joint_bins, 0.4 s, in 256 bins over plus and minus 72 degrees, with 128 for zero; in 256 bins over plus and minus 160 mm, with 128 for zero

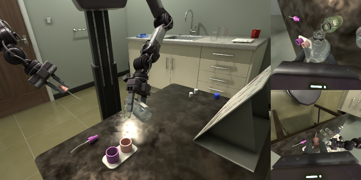R joints 23 87 -86 109 -7 19 -98, 281 -275 177, 24 65 -72, -39 75 54, 21. L joints 16 22 -60 78 -10 -29 -81, 468 -19 88, 46 -42 -78, -24 79 -57, 63. Torso joints 931. Base. Camera 978 -237 436, -83 36 -42, 42 91 -6

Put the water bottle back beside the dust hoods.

128 128 128 128 128 128 128 29 134 122 142 118 91 128 147 124 128 128 128 128
